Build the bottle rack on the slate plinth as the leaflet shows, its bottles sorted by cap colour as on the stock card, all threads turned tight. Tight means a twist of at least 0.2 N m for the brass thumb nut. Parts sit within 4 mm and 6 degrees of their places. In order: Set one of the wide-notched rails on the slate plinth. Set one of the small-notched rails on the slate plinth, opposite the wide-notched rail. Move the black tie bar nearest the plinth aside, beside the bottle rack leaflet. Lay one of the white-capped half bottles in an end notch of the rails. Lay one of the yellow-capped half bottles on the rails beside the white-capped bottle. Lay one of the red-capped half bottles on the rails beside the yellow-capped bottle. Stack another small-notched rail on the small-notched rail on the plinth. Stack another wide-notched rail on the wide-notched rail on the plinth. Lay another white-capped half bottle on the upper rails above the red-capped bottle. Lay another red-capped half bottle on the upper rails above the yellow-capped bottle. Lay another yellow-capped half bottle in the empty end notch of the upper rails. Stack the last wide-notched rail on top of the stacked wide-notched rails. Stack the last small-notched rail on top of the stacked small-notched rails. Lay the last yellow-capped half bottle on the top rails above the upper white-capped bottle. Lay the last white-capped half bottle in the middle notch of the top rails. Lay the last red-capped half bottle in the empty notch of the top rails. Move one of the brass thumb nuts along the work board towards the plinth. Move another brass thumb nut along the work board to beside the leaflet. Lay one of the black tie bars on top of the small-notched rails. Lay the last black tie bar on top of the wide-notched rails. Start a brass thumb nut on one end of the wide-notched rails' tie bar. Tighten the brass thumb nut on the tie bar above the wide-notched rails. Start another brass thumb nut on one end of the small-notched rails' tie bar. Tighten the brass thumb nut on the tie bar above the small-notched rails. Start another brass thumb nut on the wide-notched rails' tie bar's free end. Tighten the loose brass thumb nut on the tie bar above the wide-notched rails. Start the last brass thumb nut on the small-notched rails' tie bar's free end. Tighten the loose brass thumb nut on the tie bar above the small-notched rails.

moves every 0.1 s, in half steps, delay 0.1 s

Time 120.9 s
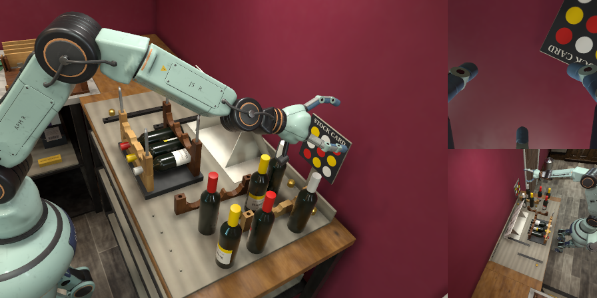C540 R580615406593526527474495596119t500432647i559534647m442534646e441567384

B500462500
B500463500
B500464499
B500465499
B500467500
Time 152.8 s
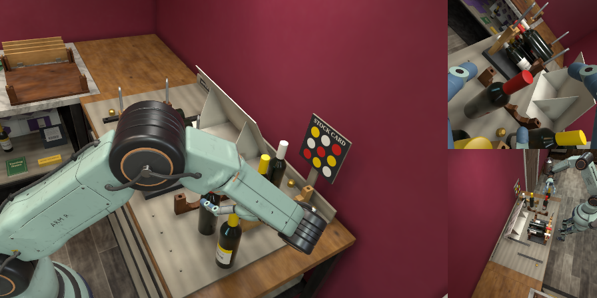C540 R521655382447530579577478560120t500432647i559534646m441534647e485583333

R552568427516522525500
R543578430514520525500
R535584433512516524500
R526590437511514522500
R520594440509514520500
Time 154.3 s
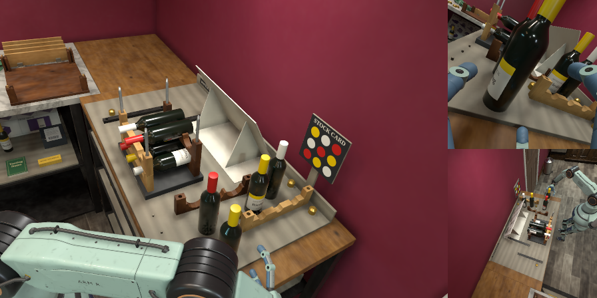C540 R533693359463500593593500537120t500432647i559534646m441534647e504625314

R493496533
R491496543
R489498545
R489498545
R490500539
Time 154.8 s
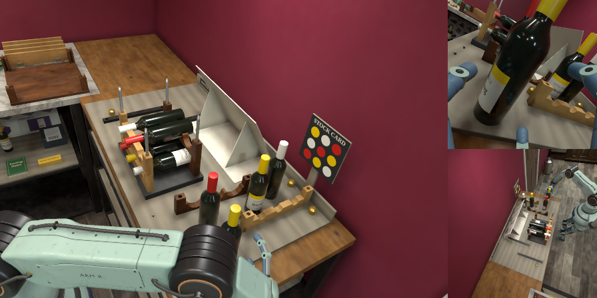C540 R531692368462500593593500538120t500432647i559534646m441534647e504622320

R491500533
R494498525
R497498518
R498500510
hold
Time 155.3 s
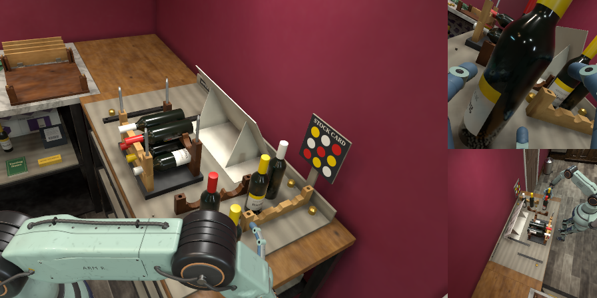C540 R529692375462500593593500538120t500432647i559534646m441534647e504620324

hold
R500500500
hold
Rt500506500i491495500m509495500
Ri479488501m521488501
Rt500505500i483490502m518489502
Ri486492502m515491502
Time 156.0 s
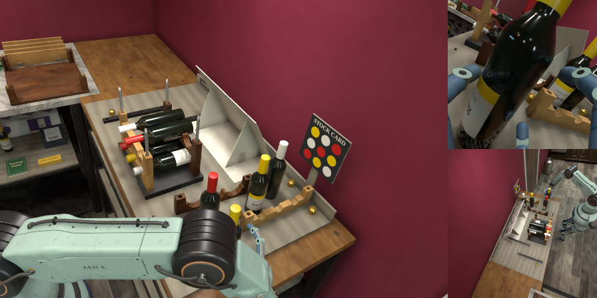C540 R529692376462500593593500538089t500438647i542524648m459524648e504620324

Ri487492501m514492501
Ri486492501m515492500
Ri486492500m515492499
Ri486492499m515491498
Ri487492498m511493498
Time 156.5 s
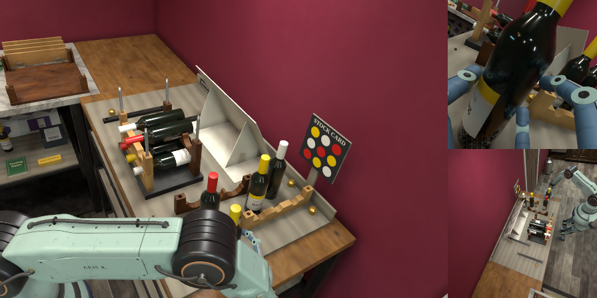C540 R529692376462500593593500538060t500438647i524514649m478513648e504620324

Ri491495498
Rm506496498
Ri495496498m507495498
Rt500499500i494495497m508495497
Rt500505500i500499500m505497500
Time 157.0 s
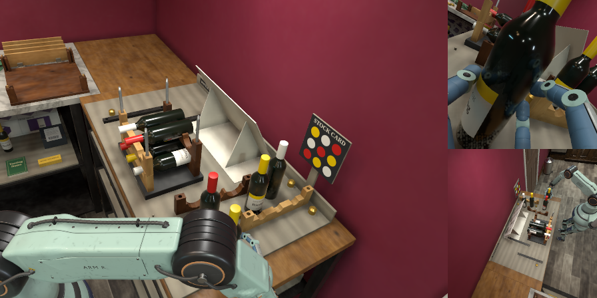C540 R529692376463500593593500537048t500437647i514509646m487509647e504620324

R498500500500500502500i501500500m504497500
Rm504496500
Rm505495499
R500500500500500498500m506494499
Rm507494498
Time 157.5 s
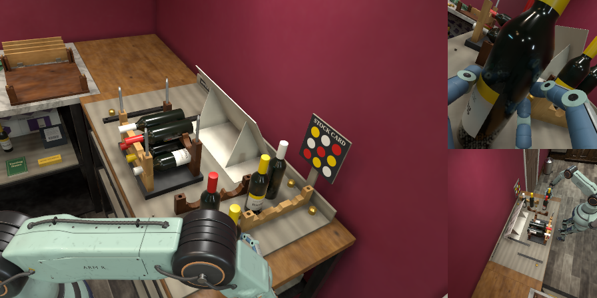C540 R529692376463500593593500537046t500438646i515510647m490509649e504620324

Rt500506500i499498499m504495497
Rt500520500i484490491m518486487
Rt500534496i471482478m531478472
Rt500544491i465478468m537474461
Rt500545490i472479473m531474465
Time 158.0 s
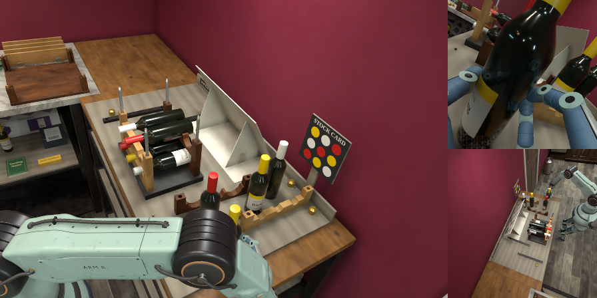C540 R529692376463500593593500537037t500441646i507508643m497508645e504620324

Ri473478474m530474466
Rt500542491i474478475m530473466
R500494500m529473466
R500476500
R500450502500500498500
R502424512501498496500i475477476m529472467
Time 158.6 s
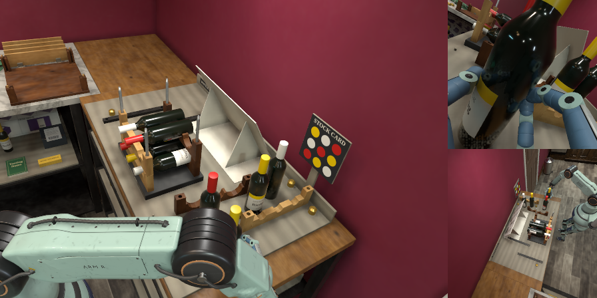C540 R529687376463500593593499537036t500441646i507508643m497508645e503616324

R504408525501496492500
R506402539502494486500
R506402550503494480500i476478476m529472467
R505406556506494477500
R505406559506494475500i477478477m528472467
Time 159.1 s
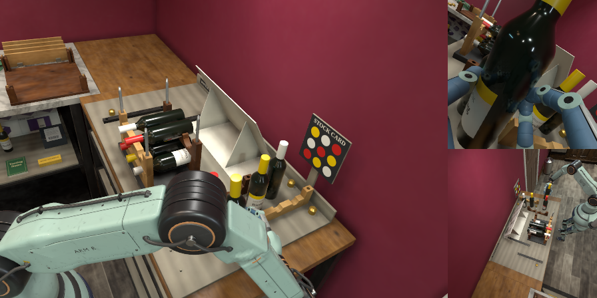C540 R530665385459504591590487541036t500440646i507508643m496507645e495598332

R500410563504494472500
R496410566505494470500
R487418573505492470500i478478478m528472468
R476426577505490468500
R465436580503488466500
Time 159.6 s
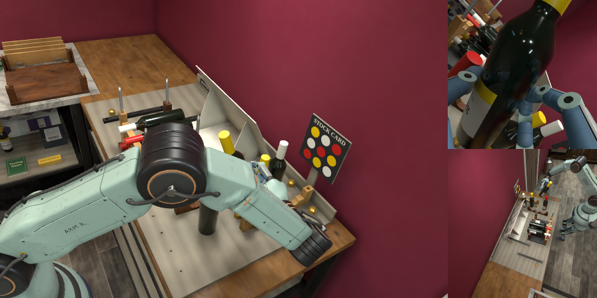C540 R529642404455512588580461546036t500440646i507507643m496507645e485583342

R458444585502488464500i479478479m527472469
R452452588502486464500
R448458585501486466500
R446462585502486464500m525472470
R444464584502484464500i480479480
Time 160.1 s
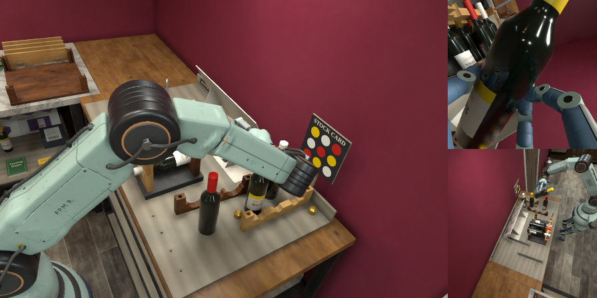C540 R516630427450526583555436553036t500439646i507506643m497506645e472573351

R442468586502484462500
R440470588502486462500
R438476585500486462500t500544491i481479481m524472471
R434482585500486460500
R432492582498484459500
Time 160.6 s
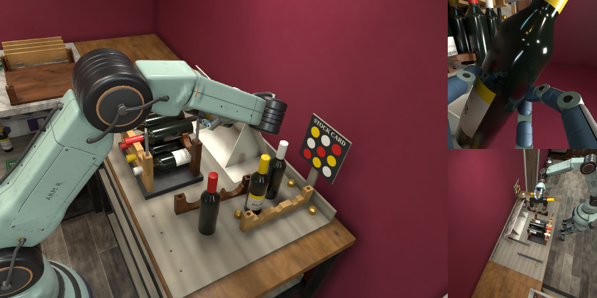C540 R500623450451543576520421558036t500438645i508505643m497505645e459566359

R429506576494484461500t500545492i481480482m523473472
R429530566488484460500
R431552552484484461500
R440572531478484462500t500545492i482480483m522473473
R454586511473486463500
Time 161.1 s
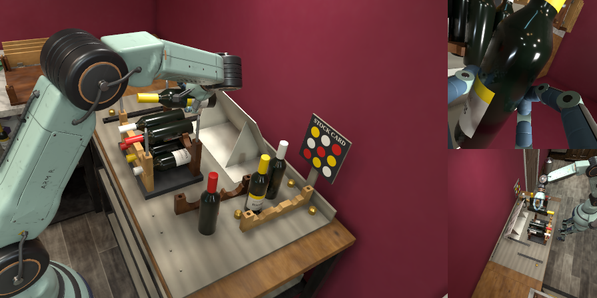C540 R480635468462569562477428566036t500437645i508505643m497505645e449564367

R471594493473488467500
R482598485474488472500i483480483m521472474
R489598482479490480500
R492592485486494488500
R498572490i484479484m520472474
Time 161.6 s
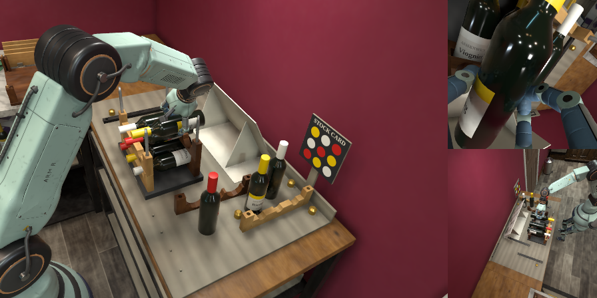C540 R475660465474586545457448574036t500437645i508505643m497504645e448567374

R499552494
R501526496498500500500
R500506498
hold
Rt500544492i485479484m519472475
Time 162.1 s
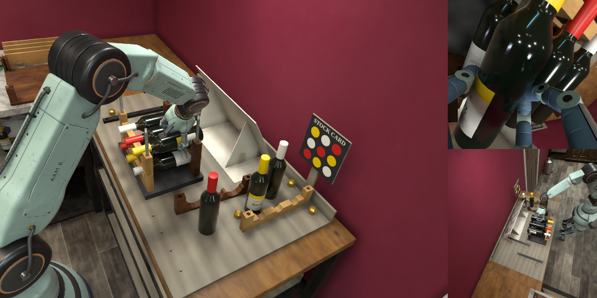C540 R475670465475587543456450574036t500437645i508504643m497504645e449569376

hold
hold
R500502500502502502500
R500508500505502505500
R500510500507502505500i486478485m519472476
R500510500505502505500
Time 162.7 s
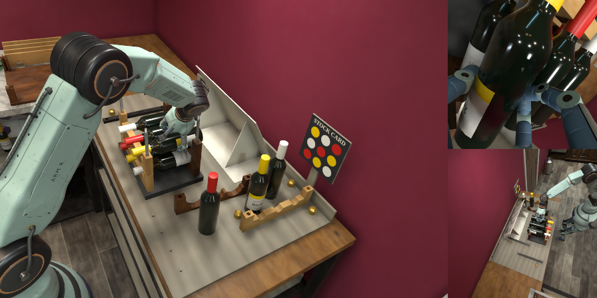C540 R474672465473584546458446573036t500437645i508504643m497504645e450570376

R500508500
R500508500
R500508498500500500500
R500506498
hold
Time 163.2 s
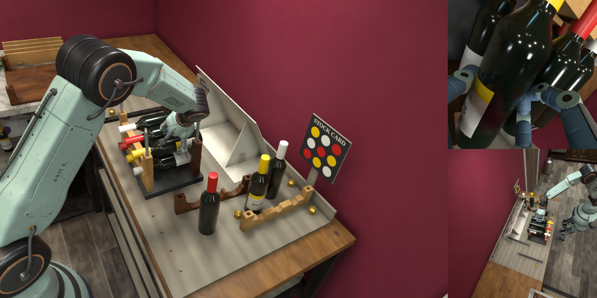C540 R474674465472583548459444573036t500436645i508504643m497504645e452571377

hold
R500504498t500523499i491491493m511485489
Rt500499500i499500500m501500500
R501502496t500498500i502501500m498501500
R501500496t500496500i504501500m497501500
R503498496t500492500i516507501m485506500
R503494496t500483500i543522501m460519499
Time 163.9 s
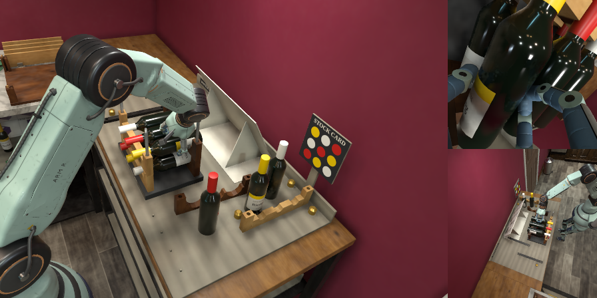C540 R475674465472583548459445573048t500431645i514508644m492508646e451571377

R503486494t500487502i554530499m441530496
R506476491t500494502i535521500m457523498
R506464487t500497501i514509499m480511499
R508456485t500499500m497502501
R508454485t500502499
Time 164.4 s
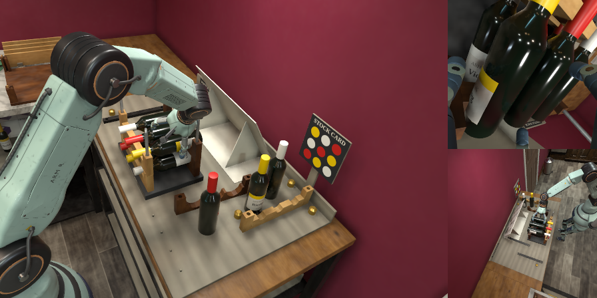C540 R476668462472583548459445573132t500417647i560534646m440535646e450568373

R508458487t500508500
R506474491t500510500i499500500
Rt500510500
Rt500507500
hold
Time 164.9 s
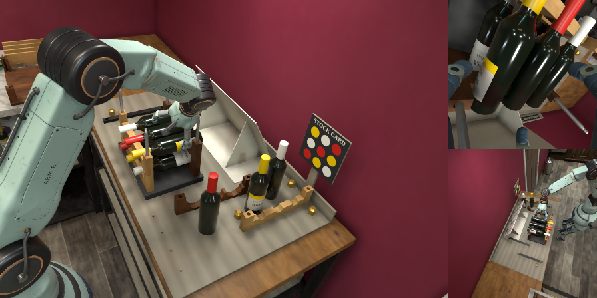C540 R477661460472583548459445573122t500430647i559534646m441534647e449566370

R500496502504502501500t500503500i494496501m505497500
R500476510514508504500t500510500i488493501m510494500
R503454521527518506500t500510500m510494500
R504434529537526508500t500508500i490494500m510494500
R505420531543532507500t500505500i491495500m510494500
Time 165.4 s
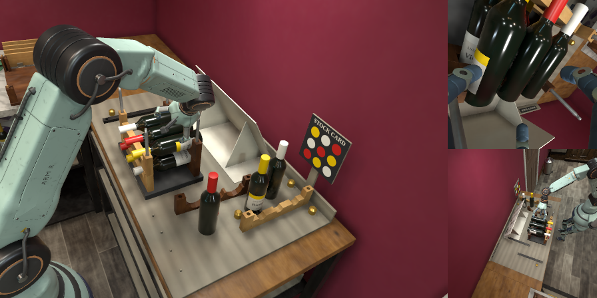C540 R478652465475572565470431566097t500442647i548527647m452528647e446562365

R512412528546534503500t500505500i490494500m510494500
R518412525545536499500t500507500i496498500m504498500
R529416519539538494500t500508500i496498500m504498500
R543422511532540487500t500509500m503498500
R559440495520542479500t500502500i493496499m506496499
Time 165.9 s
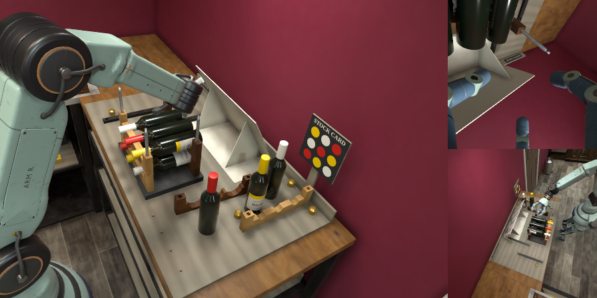C540 R484630471500545589485412544078t500451647i539523647m460523647e437556356

R574462481505542470500t500513498i480488495m521488495
R585490465485538467500t500505499i494497499m505497499
R584514455470532469500t500501500i506503501m495503501
R578528452462524472500
R568534454457516475500i507504501
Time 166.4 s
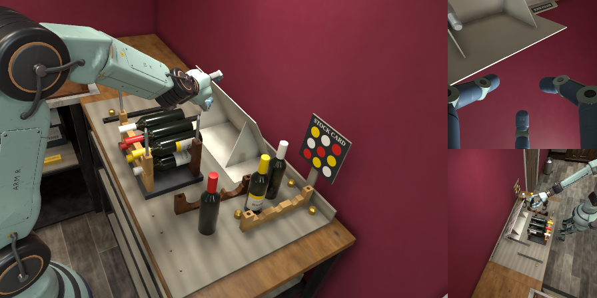C540 R505626463540546579477421557062t500458646i533519646m467519646e435554353

R562542453452510480500
R561550449448508484500
R555560446445506489500
R543570448444502495500
R526580451443498505500
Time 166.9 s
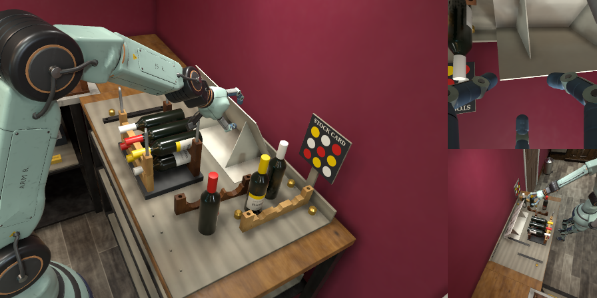C540 R521640449554568550472459587069t500457646i537521647m463521646e440557358

R509590455445494516500
R492596460449490526500
R479598466456486534500
R468598471466482539500
R462600472471480544500
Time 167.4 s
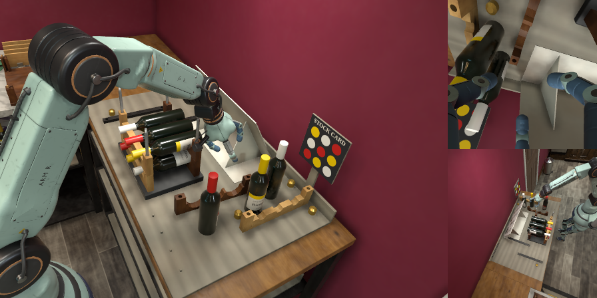C540 R520666437534593516467495594069t500457646i537521647m463521646e451566369

R460596473477482541500
R458594473482486538500
R463584478485492528500
R480568489492496515500
R493544495
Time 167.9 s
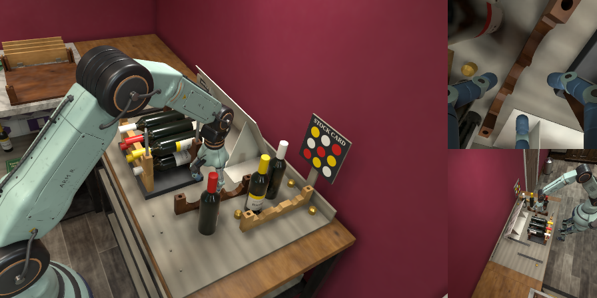C540 R509691430501600500456500590069t500457646i537521647m463521646e461578378

R498520498
hold
hold
R502502500t500501500i499499500m501500500
R502516502t500505500i496497500m504498500
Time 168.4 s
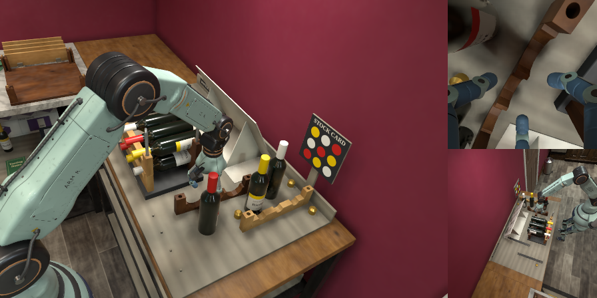C540 R508695429501600500456500590069t500457646i537521647m463521646e462579378

R502532502
R500542502t500505500i495498500m504498500
R500544500t500505500i495498500m504498500
R500542500t500505500i495498500m504498500
R502536500t500505500i496497500m504498500
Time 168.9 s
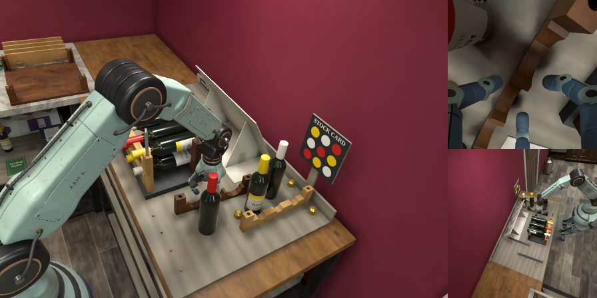C540 R508707430500600500456500590053t500466646i529517647m470518646e465584382

R500530500t500505500i496497500m504498500
R500522500t500505500i496497500m504498500
Rt500505500i495498500m504497500
Rt500505500i495498500m504497500
Rt500505500i496498500m504498500
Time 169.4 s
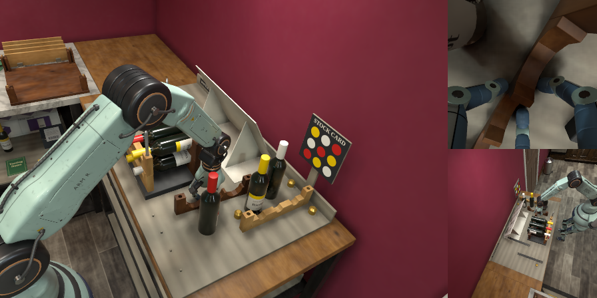C540 R508711430501600500456500590039t500473647i524514647m475514646e466587383

R500500500t500505500i496497500m504498500
Rt500505500i496497500m504498500
Rt500499500i496497500m504498500
Ri495497499m504498500
Ri495496499m504497500
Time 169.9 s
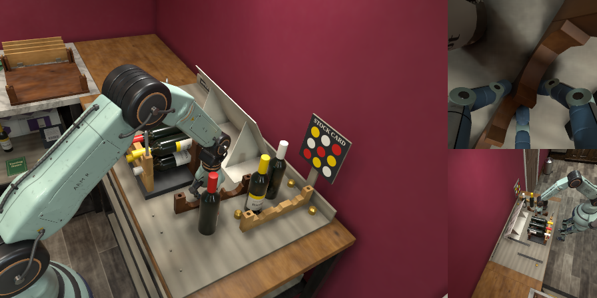C540 R508711430501600500456500590030t500475647i519511647m481512646e466587383

Ri495496500m504497500
Ri496497500m504497500
Ri495497500m504497500
Ri499499499m505497500
hold
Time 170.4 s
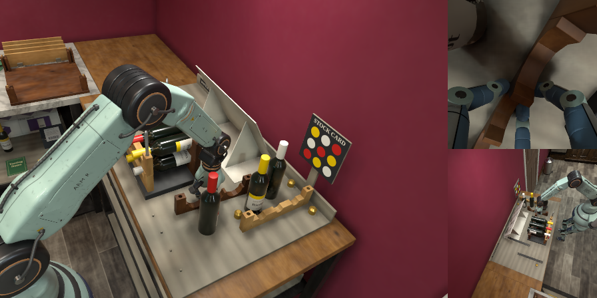C540 R508711430501600500456500590024t500473647i514509647m486509647e466587383

Rm505496499
Rm506496499
Rm506496499
Rm506495499
Rm506495499
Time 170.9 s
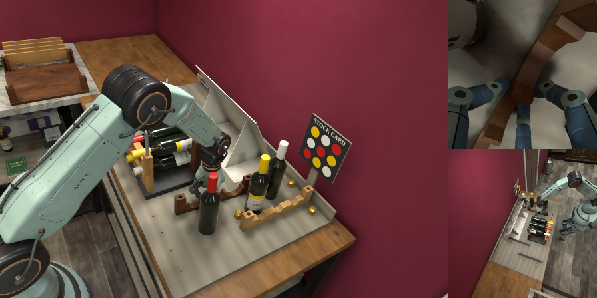C540 R508710430501600500456500590021t500473647i514509647m491507648e466587383

Rm504495498
Rt500515494i485491491m516488488
Rt500527487i471483479m529481474
Rt500536479i467480469m535477462
Ri470481472m531477466
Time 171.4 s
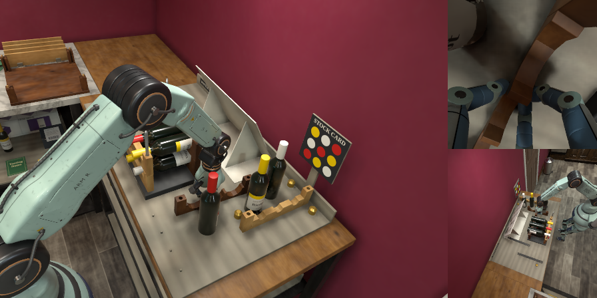C540 R508711430501600500456500590012t500475646i507506643m497506645e466587383

Rm531477465
Rt500533481
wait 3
R500472500
R498442500500498500500
R494416501498492500500
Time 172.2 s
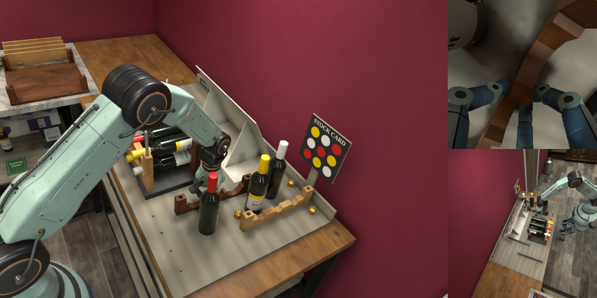C540 R508707430500600500456500590012t500475646i507506643m497506645e465584381

R490400502496484499500
R487392506494470499500
R485390508492460499500
R485390508492452497500
R488390510492448497500
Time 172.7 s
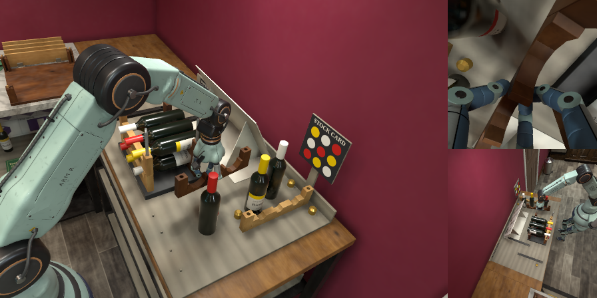C540 R505679431502600496435505576012t500475646i507506643m497506645e455571375

R491390517492446497500
R498392524494446497500
R498396536499446496500
R499402546501446496500
R491410559501444496500
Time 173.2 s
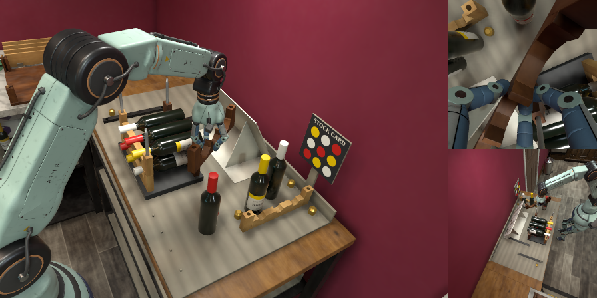C540 R504650437509599494407510534012t500475646i507506643m497506645e448567373

R485422569502444498500
R471440579504444503500
R458456585505444505500
R446474587505446507500
R438486585505450509500
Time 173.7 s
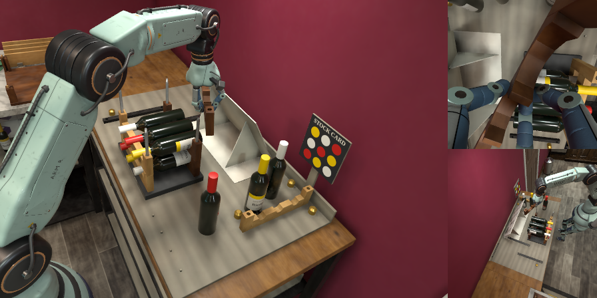C540 R496633458509600502402509483012t500475646i507506643m497506645e447573382

R434494583504456511500
R438500575503464509500
R453512551503476505500
R474522526504488503500
R491516507
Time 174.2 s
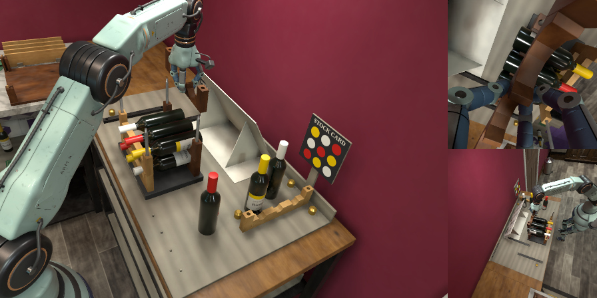C540 R481634476501600506412504452012t500475646i507506643m497506645e445581393

hold
R500500500
R500500500
R500502500
R500514502494500499500
